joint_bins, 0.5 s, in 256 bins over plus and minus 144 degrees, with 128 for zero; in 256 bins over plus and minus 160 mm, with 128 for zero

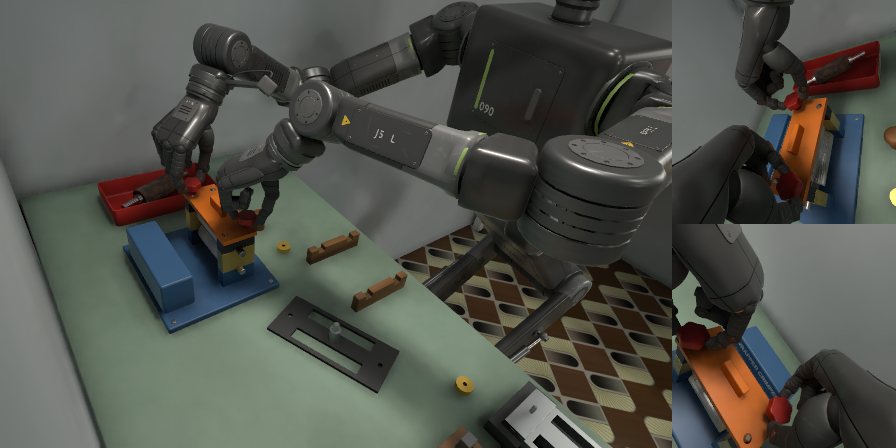R joints 57 25 -32 85 50 -82 -4, 603 -158 143, 0 0 -100, 83 56 0, 13, tips 14 28 124, 15 67 125, 7 44 69, -10 40 61, -21 40 55. L joints 94 18 -95 88 66 -55 41, 546 -42 142, 0 1 -100, -80 61 1, 14, tips 16 -27 124, 16 -67 125, 7 -44 69, -10 -41 62, -21 -40 56. Torso joints 255. Base. Camera 725 467 544, -45 -66 -60, -87 47 14

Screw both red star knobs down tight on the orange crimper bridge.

127 122 125 132 103 116 164 0 129 128 129 128 128 128 128 128 124 128 129 126 128 128 126 123 126 136 113 157 124 69 1 128 128 128 127 129 128 128 128 124 128 127 124 127 127 125 129 128 128 128
